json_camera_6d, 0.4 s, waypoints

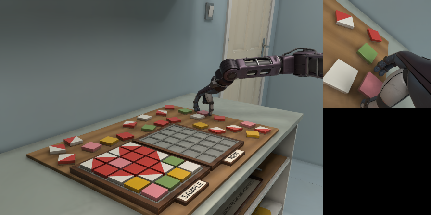R 165 13 1196, -4 96 27, -65 -23 73, 55, tips 13 6 105, 20 73 105, 5 73 105, -8 34 56, -17 33 50. Base. Camera 360, 4 -96 -27
{"arm": {"position": [0.165, 0.013, 1.196], "rotation": [-0.760, 0.150, -0.632, -0.649, -0.231, 0.725], "gripper": 0.055, "thumb": [0.013, 0.006, 0.105], "index": [0.020, 0.073, 0.105], "middle": [0.005, 0.073, 0.105], "ring": [-0.008, 0.034, 0.056], "little": [-0.017, 0.033, 0.050]}, "base": [0.000, 0.000, 0.000]}

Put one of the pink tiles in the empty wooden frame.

{"arm": {"position": [0.165, 0.020, 1.198], "rotation": [-0.760, 0.150, -0.632, -0.649, -0.231, 0.725], "gripper": 0.055, "thumb": [0.013, 0.005, 0.105], "index": [0.020, 0.073, 0.105], "middle": [0.005, 0.073, 0.105], "ring": [-0.008, 0.034, 0.056], "little": [-0.017, 0.033, 0.050]}, "base": [0.000, 0.000, 0.000]}
